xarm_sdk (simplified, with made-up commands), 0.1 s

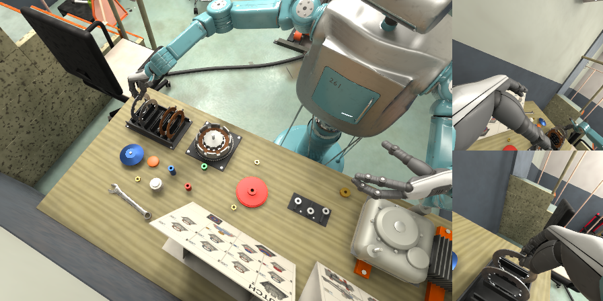R 569 -635 138, 33 2 -94, 19 -98 4, 0, tips 15 42 124, 24 53 125, 7 53 125. L 482 153 464, -8 -96 -26, -99 10 -7, 96, tips 15 12 123, 21 -106 124, 4 -106 125. Base. Camera 855 53 977, -34 -28 -90, -63 78 -1
right.set_servo_cartesian([568.7, -635.4, 138.2, 177.4, -19.2, 11.6])
right.set_gripper_position(0)
right.move_thumb(15.4, 41.9, 123.6)
right.move_index(24.3, 52.5, 125.1)
right.move_middle(6.7, 52.7, 124.7)
left.set_servo_cartesian([481.6, 152.6, 463.7, -164.4, -74.5, -110.8])
left.set_gripper_position(850)
left.move_thumb(15.1, 11.9, 123.1)
left.move_index(21.2, -105.6, 124.3)
left.move_middle(4.1, -106.1, 125.3)
base.move(0.0, 0.0, 0.0)

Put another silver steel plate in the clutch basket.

right.set_servo_cartesian([568.5, -635.3, 178.6, 177.1, -22.2, 11.6])
right.move_thumb(20.7, 79.0, 101.7)
right.move_index(18.1, 32.6, 115.1)
right.move_middle(4.2, 33.8, 112.8)
left.set_servo_cartesian([481.4, 152.8, 463.7, -164.3, -74.5, -110.9])
